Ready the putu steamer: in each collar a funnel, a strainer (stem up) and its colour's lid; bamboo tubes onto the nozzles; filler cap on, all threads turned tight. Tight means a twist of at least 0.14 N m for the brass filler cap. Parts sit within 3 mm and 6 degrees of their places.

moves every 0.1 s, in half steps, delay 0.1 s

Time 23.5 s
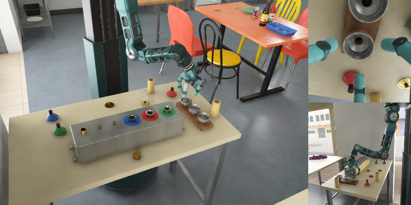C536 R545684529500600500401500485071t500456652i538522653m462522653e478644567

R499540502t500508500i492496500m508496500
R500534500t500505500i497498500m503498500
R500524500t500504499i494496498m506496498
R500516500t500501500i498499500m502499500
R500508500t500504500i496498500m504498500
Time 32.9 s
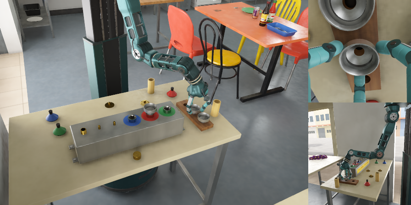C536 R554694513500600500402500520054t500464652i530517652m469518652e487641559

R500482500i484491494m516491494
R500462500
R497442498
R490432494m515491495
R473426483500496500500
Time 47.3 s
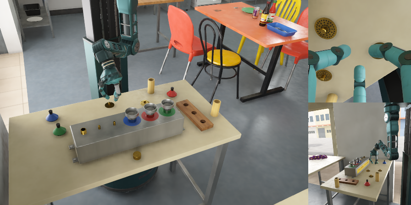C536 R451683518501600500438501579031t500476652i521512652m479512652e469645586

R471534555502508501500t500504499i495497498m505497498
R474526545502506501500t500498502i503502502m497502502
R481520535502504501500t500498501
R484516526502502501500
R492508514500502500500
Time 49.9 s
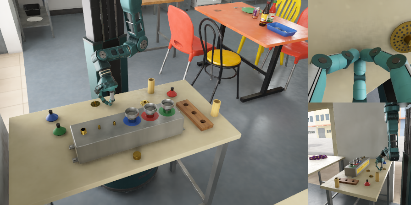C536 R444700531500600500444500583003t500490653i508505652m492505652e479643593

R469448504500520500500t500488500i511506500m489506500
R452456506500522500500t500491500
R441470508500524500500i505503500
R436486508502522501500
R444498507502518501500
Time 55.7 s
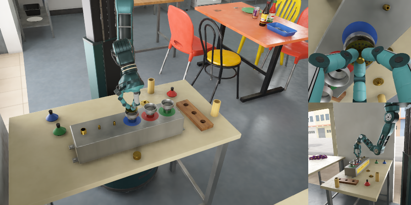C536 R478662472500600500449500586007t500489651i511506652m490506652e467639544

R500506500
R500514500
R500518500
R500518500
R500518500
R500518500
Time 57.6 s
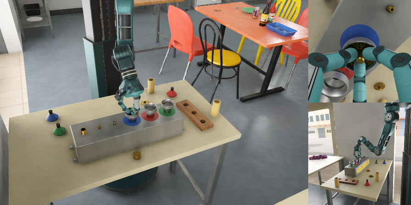C536 R478668472500600500449500586011t500487652i513507652m488507652e466640546

R500490500t500498500i502501500m498501500
R500476500t500499500i501501500m499501500
R500466504t500493500i505503500m495503500
R496468514t500492500i505503500m494503500
R491474530t500493501m495503501
R485480547503502499500i503502501m497502501
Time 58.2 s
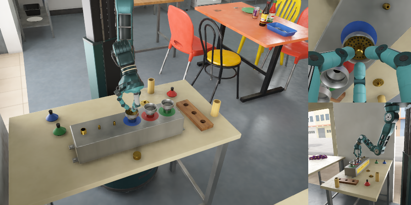C536 R478663473500600499449500586021t500481652i517510652m484509652e466639545

R481492566503504499500
R475504579500508500500
R473524585500512500500
R476542581500514500500
R479562572502518501500
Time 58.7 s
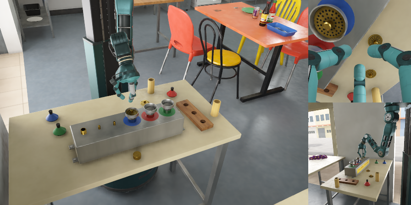C536 R473662490500600499454501589028t500477653i519511653m481511652e465644559

R481576561502520501500
R486580545502520501500
R489576533500518500500
R493566519500516500500
R495558511500512500500
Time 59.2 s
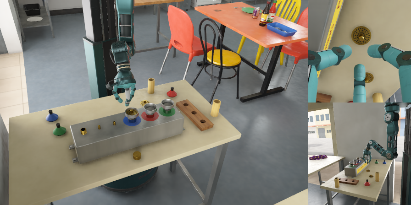C536 R469680504500600500469500595028t500478653i519511653m481511652e465646582

R499546506
R500534504
R500520500
R500510500
hold
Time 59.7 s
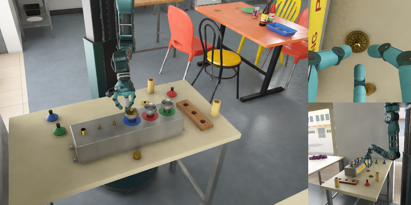C536 R468691506500600501474499597028t500478653i519511653m481511652e465645587

R500500500500502500500
hold
hold
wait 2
R506512499
R508524498
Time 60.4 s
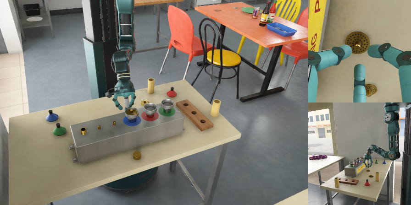C536 R468691506500600500475500597028t500478653i519511653m481511652e465645587

R506534499
R503538499t500503500i497498500m502499500
R500536500t500505500i495497500m504497500
R500530500t500506500
R500522500t500505500i495497500m505497500
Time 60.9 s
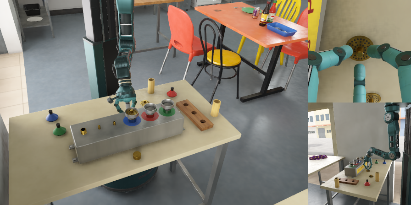C536 R469699505500600501475499597024t500480653i518510653m482510653e465645588

R500516500t500505500i495497500m505497500
R500508500t500505500i495497500
Rt500505500i495497500m505497500
Rt500502499i497498498m503498498
Rt500505496i492495495m508495495
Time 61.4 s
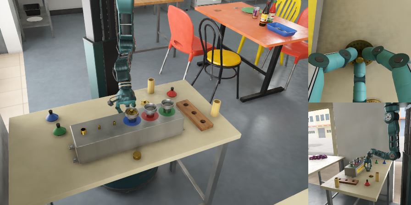C536 R469702505500600500475500597010t500487653i511507653m488507653e465645588

Rt500509494i488493492m513493492
Rt500510495i487493492m513492492
R502498501
R502484501
R501468503500498500500
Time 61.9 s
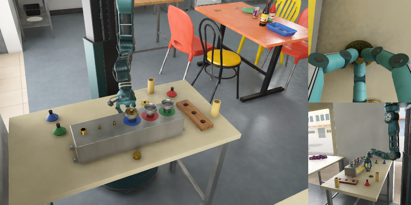C536 R469702505500600501475499597007t500489651i510506652m489506652e465645588

R502448508500492500500
R504432512500486500500
R508416510500480500500
R515406502500474500500
R525402487500472500500
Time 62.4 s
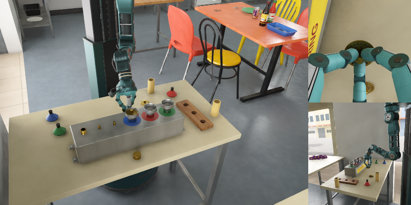C536 R470688507500600500467500594007t500489652i510506652m489506652e465645588

R534406472500472500500
R542414458502474501500
R551424447503474499500
R558442440501476498500
R562458437501480498500
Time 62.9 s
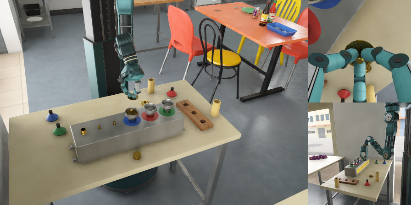C536 R479666500499600500445500584007t500489652i510506652m489506652e466645569

R560476441500484500500
R554488447500488500500
R545500455498490499500
R538506462498492499500
R528508470
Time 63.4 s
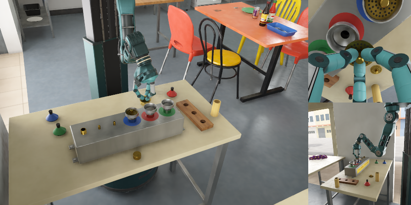C536 R493660485499600500434499575007t500489652i510506652m489506652e471641550

R520508479500498500500
R511506490
hold
hold
hold
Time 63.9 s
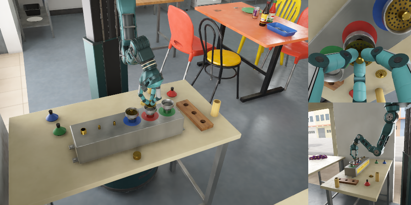C536 R498662481499600500432499574007t500489652i510506652m489506652e473640547

R498506499
R498514496499500497500
R499520497
R500520500
R500520500
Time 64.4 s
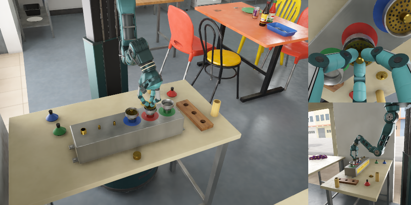C536 R498664480500600500432500574007t500489652i510506652m489506652e472640548

R499520502
R500516500
R500510500
R500504500
hold
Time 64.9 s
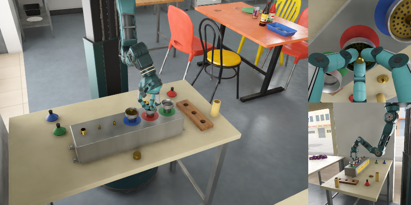C536 R498668480501600500432500574007t500489652i510506652m489506652e472641550

hold
Rt500506497i491495495m509494495
R500502500t500502499i497498498m503498498
Rt500499500i501500500m499500500
Rt500499500i501501500m499501500
Rt500498500i502501500m498501500
R500498500t500498500i502501500m498501500
R500484500t500498500i502501500m498501500
R500470500t500497500i502501500m498501500
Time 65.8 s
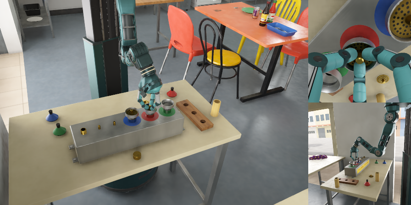C536 R498668480501600500432500574011t500487652i512507652m487507652e471641550

R499466509500494500500t500492500i506504500m494503500
R498474522502488501500t500493501i506504501m494503501
R494482536500482500500t500494501
R493486550500476500500i503502501
R492490563500470500500
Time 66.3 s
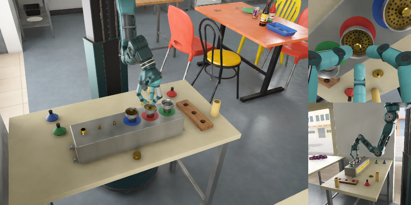C536 R497662484500600500427500568026t500479652i518510652m481511652e471641550

R490492574502464501500
R488498580502462501500
R488502584500462500500
R489510587500460500500
R489518587502460501500
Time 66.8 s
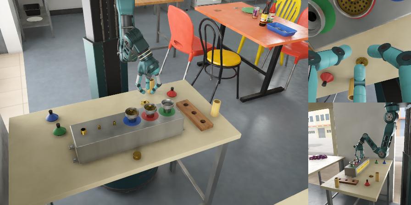C536 R494660503500600499410500543028t500477653i519511653m481511652e468644561

R489528587502460501500
R489538587503462499500
R488554584503460499500
R488568580502460501500
R490578566500462500500
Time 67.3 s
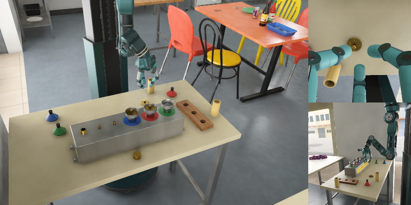C536 R491668525500600500400500509028t500477653i519511653m481511652e464646582

R492582551500464500500
R494572532500466500500
R499556516500468500500
R501536506500474500500
R499524502500478500500
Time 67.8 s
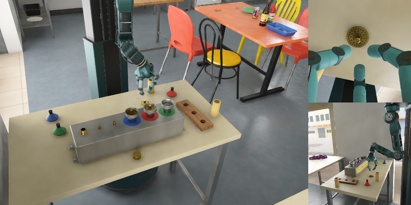C536 R490687537500600500403500478028t500477653i519511653m481511652e462644597

R500516500500484500500
R499512502500488500500
R499508502
hold
hold
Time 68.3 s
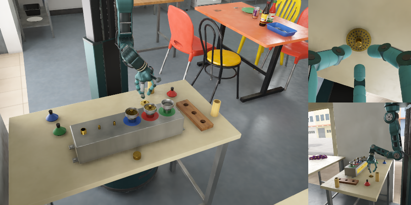C536 R490691537500600500407500465028t500477653i519511653m481511652e462644596

hold
R504512498
R506524499
R506534499
R503536499t500503500i497499500m502499500
R500534500t500505500i496497500m504497500
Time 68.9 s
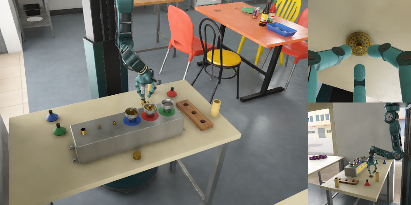C536 R490695537500600500406500465028t500477653i519511653m481511652e461644596

R500530500t500505500
R500522500t500505500i495497500m505497500
R500516500500500500500t500505500i495497500m505497500
Rt500505500i495497500m505497500
Rt500505500i495497500m505497500
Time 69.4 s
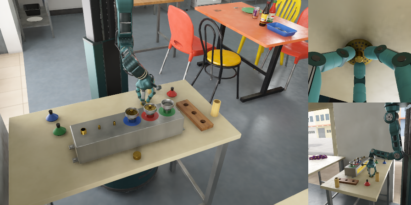C536 R491702537500600500406500465015t500484653i514508653m486508653e461644596

Rt500502499i498499499m502499499
Rt500505497i493496496m506496496
Rt500509495i489493493m511494493
Rt500510494i487493492m512493492
R500498500t500510495
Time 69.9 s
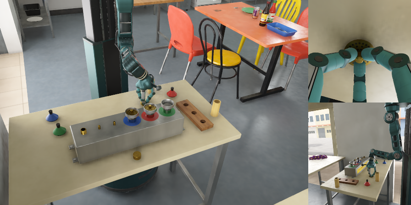C536 R491702537500600500406500465007t500487652i510506652m490506652e461644596

R500484500
R503464495t500509496
R511444483500504500500
R517432468500510500500
R528424451500518500500
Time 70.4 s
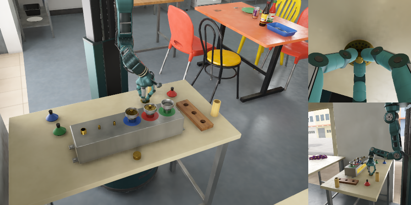C536 R491696536500600500406500466006t500488652i510506652m490506651e461644594

R536420438502524501500
R540418431502530501500
R539416433500532500500
R539414437500532500500
R539416437500528500500
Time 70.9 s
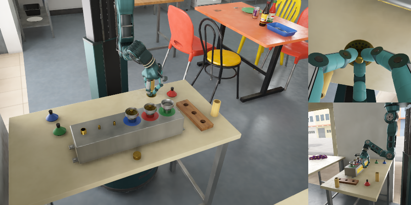C536 R500676521499600500401500487006t500488652i510506652m490506651e465646576

R542432432499522497500
R541450426500516500500
R541472422500510500500
R539488425500506500500
R534500434
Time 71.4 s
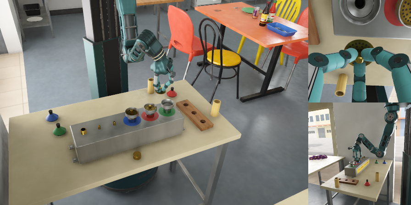C536 R510660503500600501400500505006t500488652i510506652m490506651e474642553

R528504444
R520508460
R512508472
R508504484
hold
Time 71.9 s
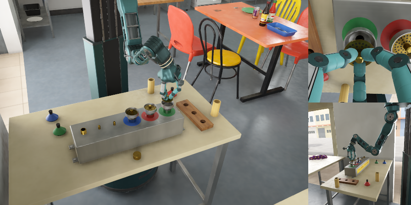C536 R517661490500600501400500506006t500488652i510506652m490506651e479637543

R500500500
hold
hold
R499506502
R499514502
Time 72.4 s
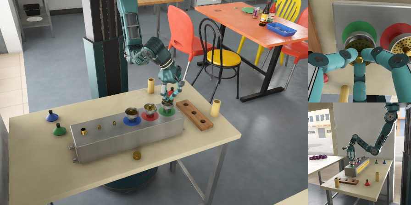C536 R517662489500600500400500506006t500488652i510506652m490506651e479637543

R499520502
R497520501
R497520501
R500518500t500509495i489493493m510494494
R500516500
